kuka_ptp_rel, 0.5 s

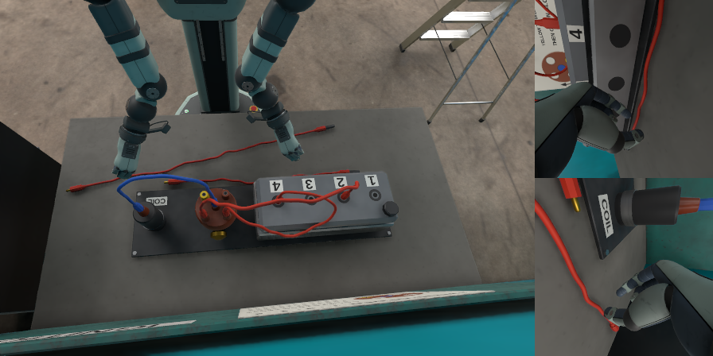R joints 120 -8 14 104 45 18 1, 540 -246 53, 0 -58 -82, 100 0 0, 11, tips 13 23 105, 13 56 105, 6 37 63, -8 34 56. L joints 117 1 25 110 62 26 4, 512 254 55, 1 59 -81, -100 -4 -4, 12, tips 13 -22 104, 13 -56 105, 5 -37 62, -8 -34 55. Torso joints 712. Base. Camera 896 73 829, -37 10 -92, 9 99 7

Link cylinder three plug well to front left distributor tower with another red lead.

R: PTP_REL {A1 -1.96, A2 -2.51, A3 -0.18, A4 -0.57, A5 3.21, A6 -0.27, A7 1.66}
L: PTP_REL {A1 -1.21, A2 -0.52, A3 -1.37, A4 -1.01, A5 -0.38, A6 0.10, A7 -3.01}
